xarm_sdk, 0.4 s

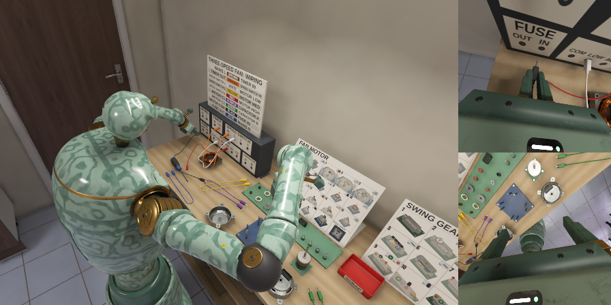R 402 -401 310, 0 1 -100, -47 -88 -1, 110. L 618 457 69, 64 -1 -77, 0 -100 1, 11. Base. Camera -72 -697 932, 51 61 -60, 79 -62 4
right.set_servo_cartesian([401.6, -401.3, 310.5, -179.7, 0.2, -28.3])
right.set_gripper_position(850)
left.set_servo_cartesian([618.0, 457.1, 69.0, 179.4, -40.0, 0.4])
left.set_gripper_position(83)
base.move(0.0, 0.0, 0.0)

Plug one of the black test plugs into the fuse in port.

right.set_servo_cartesian([401.3, -401.5, 310.5, -179.6, 0.3, -28.3])
left.set_servo_cartesian([635.3, 455.3, 69.6, 179.4, -40.3, 0.7])
left.set_gripper_position(0)
base.move(0.1, 0.0, 0.0)
